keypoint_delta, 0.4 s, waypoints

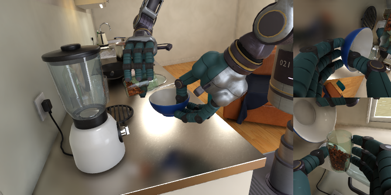R -45 218 605, -7 50 -86, -1 -87 -50, 64, tips 0 -52 232, 37 37 234, 0 40 235, -37 40 235. L 99 308 554, -48 74 47, -53 -67 52, 0, tips 0 14 230, 37 -5 232, 0 -14 234, -37 -6 232. Camera 434, -5 42 91, 99 11 0

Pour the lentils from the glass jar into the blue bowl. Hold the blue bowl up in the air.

R500500498499489494501515508t500523495i500491498m500486497r500486497 L500499500499499500499499500t500485493i500506497m500516493r500502499
